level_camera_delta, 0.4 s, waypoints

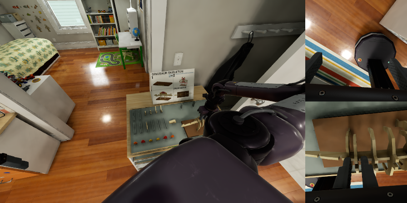R 356 620 396, 0 100 0, 98 0 17, 15. L -448 367 25, 0 100 0, 77 0 64, 110. Base. Head -40 48. Camera 1588, 0 75 67, 100 0 0

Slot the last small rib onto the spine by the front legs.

R497479500500500500505 L500500500500500500500 B500500500 E500500
